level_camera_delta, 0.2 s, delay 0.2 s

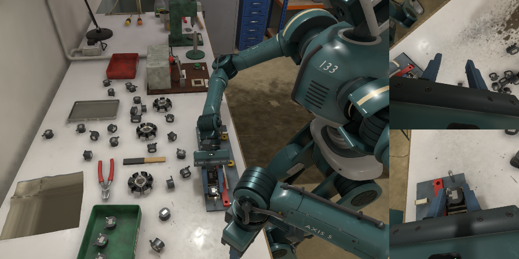R 55 732 535, 6 63 -78, -100 -1 -9, 35. L 101 606 288, 0 100 0, -65 0 -76, 49. Base. Camera 1568, 0 67 74, 100 1 0

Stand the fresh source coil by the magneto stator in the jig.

R493470527501497500504 L500500500500500500500 B500500500
